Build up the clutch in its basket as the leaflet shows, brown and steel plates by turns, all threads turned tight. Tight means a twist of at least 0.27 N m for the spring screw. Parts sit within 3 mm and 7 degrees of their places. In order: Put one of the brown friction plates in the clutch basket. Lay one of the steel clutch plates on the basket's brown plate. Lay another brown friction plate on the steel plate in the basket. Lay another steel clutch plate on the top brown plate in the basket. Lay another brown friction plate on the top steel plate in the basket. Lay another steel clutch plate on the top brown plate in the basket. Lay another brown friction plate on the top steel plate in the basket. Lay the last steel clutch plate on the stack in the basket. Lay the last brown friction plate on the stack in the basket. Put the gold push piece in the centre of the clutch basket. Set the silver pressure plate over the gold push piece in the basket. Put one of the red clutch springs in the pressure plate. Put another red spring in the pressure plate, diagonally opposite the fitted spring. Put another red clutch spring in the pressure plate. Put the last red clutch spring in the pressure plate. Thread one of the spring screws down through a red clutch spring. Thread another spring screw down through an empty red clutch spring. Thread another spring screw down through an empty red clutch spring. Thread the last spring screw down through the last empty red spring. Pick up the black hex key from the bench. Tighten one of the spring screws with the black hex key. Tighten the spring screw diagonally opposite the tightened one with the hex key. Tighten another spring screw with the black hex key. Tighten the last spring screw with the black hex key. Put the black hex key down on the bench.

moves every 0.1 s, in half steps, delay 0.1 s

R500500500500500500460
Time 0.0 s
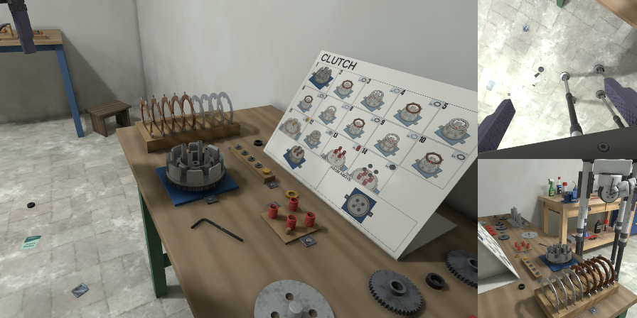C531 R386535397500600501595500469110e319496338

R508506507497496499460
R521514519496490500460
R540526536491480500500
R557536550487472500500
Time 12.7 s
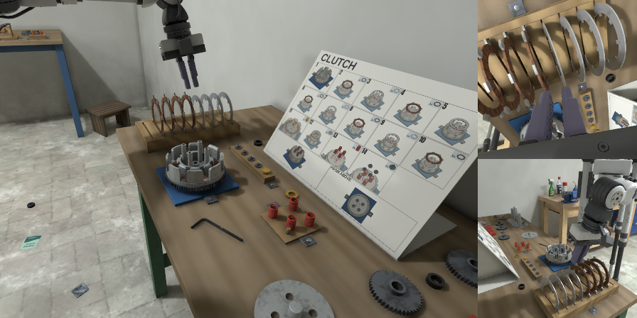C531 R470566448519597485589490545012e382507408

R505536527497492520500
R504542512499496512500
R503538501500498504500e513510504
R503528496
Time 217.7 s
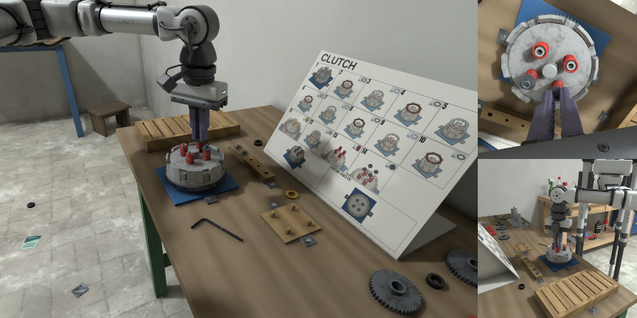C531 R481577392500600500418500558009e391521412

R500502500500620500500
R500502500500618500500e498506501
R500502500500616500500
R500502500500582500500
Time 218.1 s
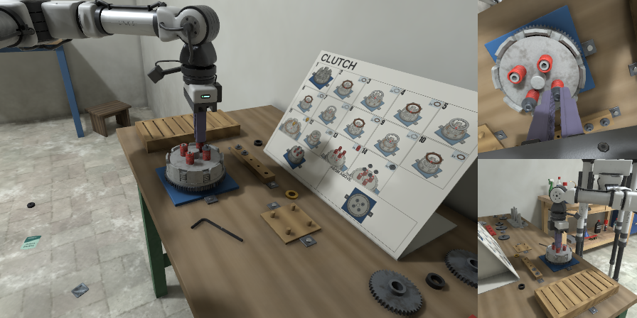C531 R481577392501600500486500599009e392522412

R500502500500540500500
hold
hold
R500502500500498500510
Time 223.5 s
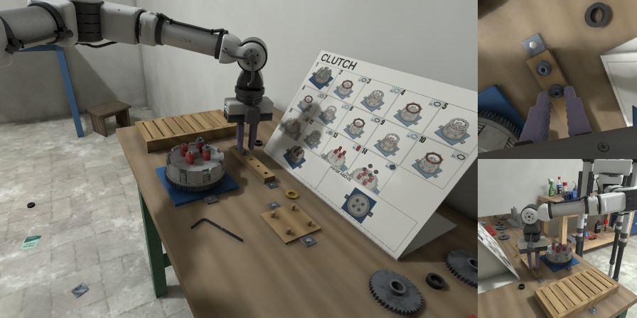C531 R508593411500600500597500526019e418519411

R500510500e502496499
Re502494499
R500500500
hold
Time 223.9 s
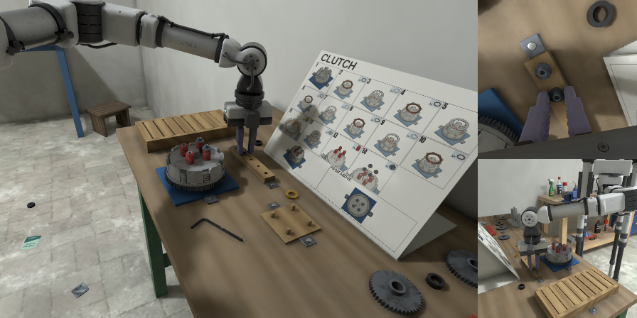C531 R508595411500600500597500526019e418519411

R500500500500500500481
hold
R500500500
hold
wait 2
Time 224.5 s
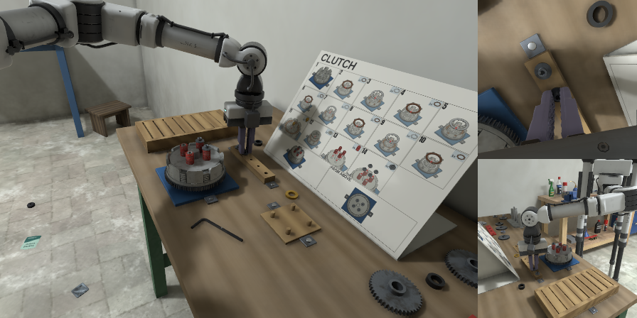C531 R508595411500600500597500526009e418519411

hold
hold
hold
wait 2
R500490500
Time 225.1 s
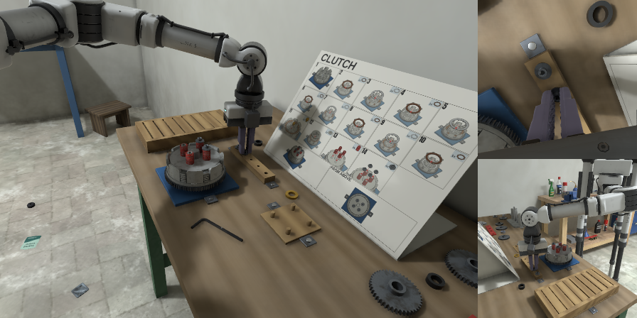C531 R508595411500600500597500526009e418519411

R499478498
R490452494500496500500
R477430485500488500500
R457420472500478500500
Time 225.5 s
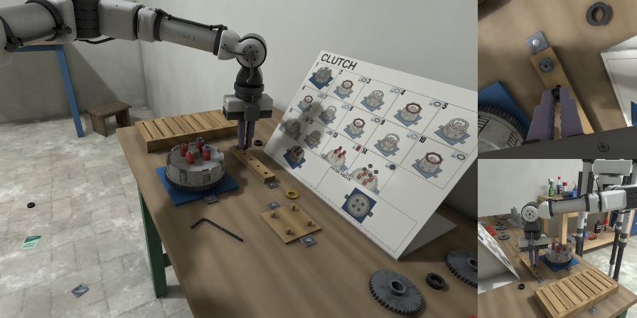C531 R506586410500600500596500529009e415515411

R442424460500470500500e441446498
R431436452500464500500e435446495
R427446449500460500500e433450491
R424462447498460501500e432462490
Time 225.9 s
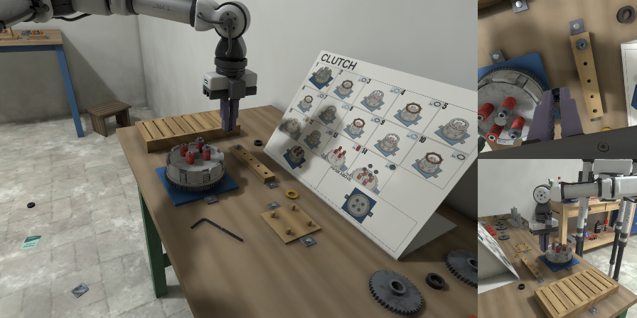C531 R493573401501600501586499551009e402505410

R425474448499460503500
R426492448499460503500
R428506451498460501500
R442520460498468501500
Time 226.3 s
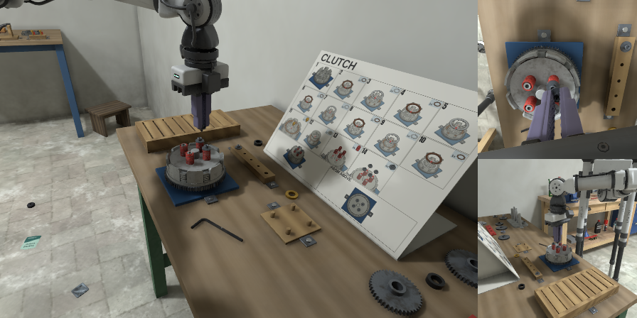C531 R478570391500600501569499572009e389499408

R460526473500478500500
R481522485500490500500
R493512495500496500500
hold
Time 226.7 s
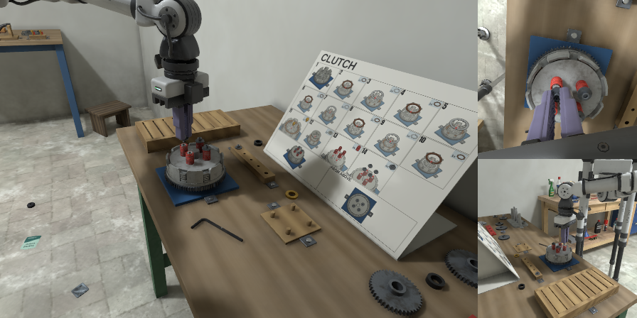C531 R473574387500600500561500579009e385500407

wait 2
R500502500
R498506501499500498500
R498508501
R500510500
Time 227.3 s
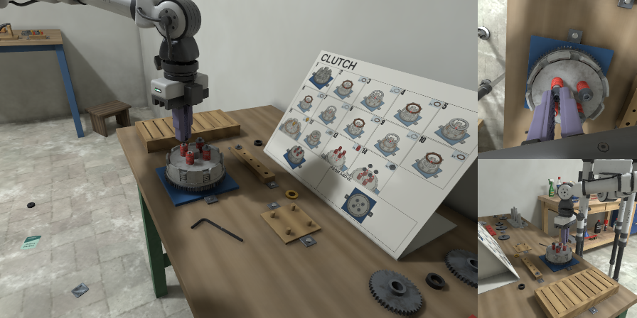C531 R472575388501600500561500579009e384501407

R500510500
R500510500
hold
R500500500
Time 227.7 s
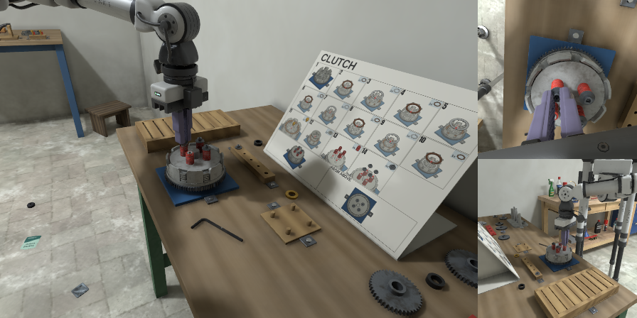C531 R473576387501600500561499579008e384502407

hold
hold
hold
hold
hold
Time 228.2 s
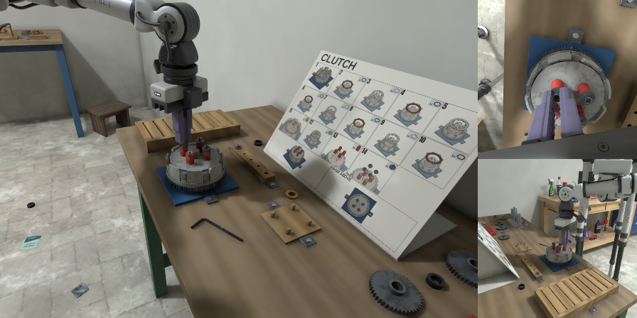C531 R473576387501600500561500579008e384502407

R501500502500544500500
R501500502500590500500e500518504
R501500502500616500500
R500500500500618500500e497518504
